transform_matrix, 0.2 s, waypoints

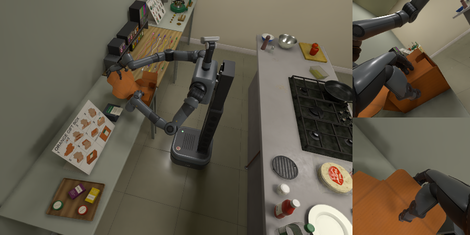R 783 45 1039, 15 4 -99, 95 28 15, 85, tips 17 -3 123, 28 98 124, 6 97 125, -17 97 121. L 527 123 936, 2 -54 -84, -4 84 -54, 55, tips 17 -10 123, 27 -83 124, 6 -81 124, -16 -83 121. Base. Camera 59 1212 2161, 8 -62 -78, -97 -22 7
right matrix: -0.287 0.947 0.147 0.783 0.958 0.285 0.039 0.045 -0.005 0.152 -0.988 1.039; gripper: 0.085; thumb: 0.017 -0.003 0.123; index: 0.028 0.098 0.124; middle: 0.006 0.097 0.125; ring: -0.017 0.097 0.121
left matrix: -0.999 -0.036 0.024 0.527 -0.043 0.842 -0.537 0.123 -0.001 -0.538 -0.843 0.936; gripper: 0.055; thumb: 0.017 -0.010 0.123; index: 0.027 -0.083 0.124; middle: 0.006 -0.081 0.124; ring: -0.016 -0.083 0.121
base: 0.000 0.000 0.000

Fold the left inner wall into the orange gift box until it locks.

right matrix: -0.289 0.948 0.136 0.758 0.957 0.286 0.035 0.045 -0.005 0.141 -0.990 1.060; gripper: 0.084; thumb: 0.017 -0.003 0.124; index: 0.028 0.096 0.124; middle: 0.006 0.098 0.125; ring: -0.017 0.098 0.121
left matrix: -0.999 -0.038 0.023 0.527 -0.044 0.844 -0.535 0.123 0.001 -0.535 -0.845 0.935; gripper: 0.054; index: 0.027 -0.083 0.125; middle: 0.006 -0.080 0.124
